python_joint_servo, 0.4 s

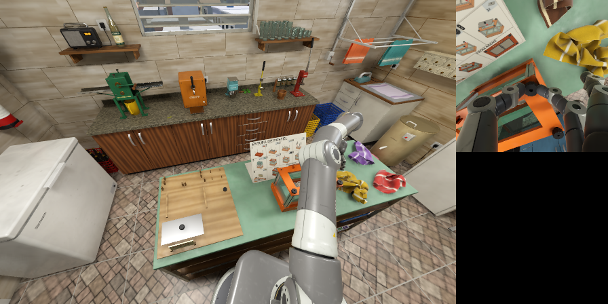R joints -8 69 -53 48 20 94 31, 785 -155 241, 0 -2 -100, 2 -100 2, 18, tips 0 -23 175, 30 95 176, 0 18 177, -30 94 176. Torso joints 924. Base. Camera 16 185 934, 66 24 -72, 34 -94 0
arm.servo_j([-0.135, 1.209, -0.928, 0.845, 0.352, 1.648, 0.535])
arm.gripper.move(0.018)
arm.move_thumb(0.000, -0.023, 0.175)
arm.move_index(0.030, 0.095, 0.176)
arm.move_middle(0.000, 0.018, 0.177)
arm.move_ring(-0.030, 0.094, 0.176)
torso.move(0.924)
base.move(0.000, 0.000, 0.000)

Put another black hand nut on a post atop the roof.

arm.servo_j([-0.152, 1.268, -1.074, 0.821, 0.457, 1.743, 1.313])
arm.gripper.move(0.003)
arm.move_thumb(0.000, -0.008, 0.169)
arm.move_middle(0.000, -0.003, 0.168)
arm.move_ring(-0.030, 0.095, 0.176)
